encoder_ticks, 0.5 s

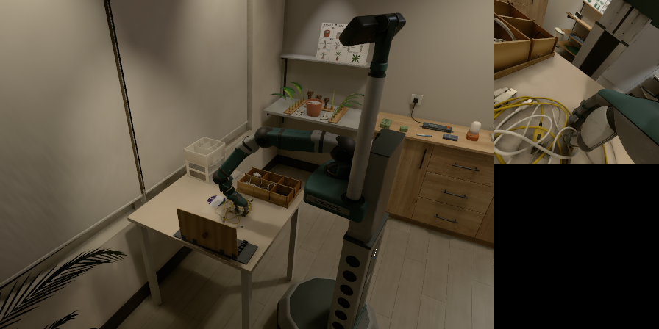R joints -14 84 60 69 -166, 526 97 19, 9 -13 -99, -100 -6 -8, 18, tips 15 30 124, 23 64 126, 6 64 126. Torso joints 757. Base. Camera -329 1239 1151, 50 -70 -51, -82 -58 0
1883,3004,2735,2832,158,18,15,30,124,23,64,126,6,64,126,757,0,0,2048

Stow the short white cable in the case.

1883,3010,2728,2831,157,19,15,30,125,23,64,125,7,64,126,756,0,0,2048
